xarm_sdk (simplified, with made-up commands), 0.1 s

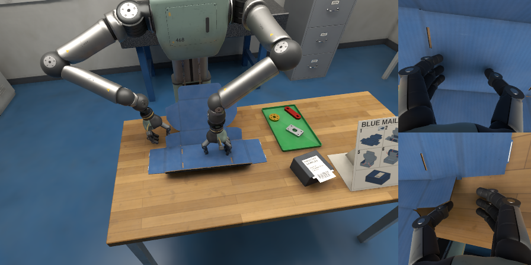R 260 -207 39, 5 26 -96, -6 -96 -27, 44, tips 0 -32 145, 23 31 146, 0 30 147, -23 30 147. L 387 50 20, 1 1 -100, -4 -100 -1, 80, tips 0 49 145, 23 -48 146, 0 -48 146, -23 -48 147. Base. Camera 1057 -104 869, -69 8 -72, 16 99 -4
right.set_servo_cartesian([259.8, -206.6, 38.6, -164.5, -1.8, -4.3])
right.set_gripper_position(299)
right.move_thumb(0.0, -31.7, 144.7)
right.move_index(23.0, 30.6, 146.4)
right.move_middle(0.0, 30.3, 146.9)
right.move_ring(-23.0, 30.3, 146.6)
left.set_servo_cartesian([387.0, 49.9, 20.0, -179.3, -0.3, -2.5])
left.set_gripper_position(538)
left.move_thumb(0.0, 49.2, 144.9)
left.move_index(23.0, -48.2, 146.4)
left.move_middle(0.0, -48.3, 146.3)
left.move_ring(-23.0, -48.2, 146.8)
base.move(0.0, 0.0, 0.0)

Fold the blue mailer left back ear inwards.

right.set_servo_cartesian([295.5, -204.7, 39.7, -164.5, 1.3, -3.7])
right.set_gripper_position(303)
right.move_thumb(0.0, -32.2, 144.8)
right.move_index(23.0, 30.2, 146.4)
right.move_middle(0.0, 29.9, 146.9)
right.move_ring(-23.0, 29.9, 146.5)
left.set_servo_cartesian([386.0, 49.7, 7.2, -177.6, -0.5, -2.4])
left.set_gripper_position(600)
left.move_thumb(0.0, 58.2, 144.9)
left.move_index(23.0, -48.6, 146.4)
left.move_middle(0.0, -48.4, 146.4)
left.move_ring(-23.0, -47.8, 147.2)
base.move(-0.1, 0.0, 0.0)
